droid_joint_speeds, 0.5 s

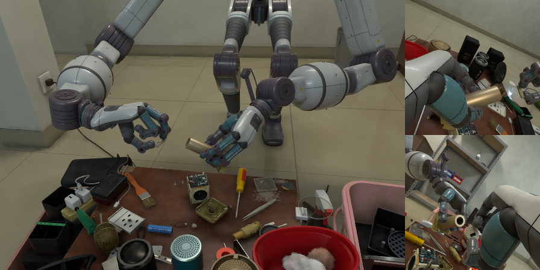R joints 70 40 -25 78 124 -75 -91, 769 -215 203, 7 67 -74, 2 74 67, 13, tips 24 35 133, 26 80 135, 9 56 80. L joints 60 26 -47 109 6 -37 93, 734 -96 168, 18 -82 -55, -98 -21 0, 24, tips 22 -34 153, 30 -80 154, 5 -78 154. Torso joints 91. Camera 1415 36 648, -83 -18 -53, -18 98 -4

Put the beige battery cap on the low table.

[-0.16, 0.21, -0.18, 0.35, -0.49, 0.90, 0.84, 1.00, 0.000, 0.000, 0.000, 0.000, 0.000, 0.000, 0.000, 0.000, -0.002, 0.00, 0.00, 0.00, 0.00, 0.00, 0.00, 0.00, 0.92, -0.003, -0.001, 0.000, 0.000, 0.000, 0.000, 0.000, 0.000, 0.000, -0.001]
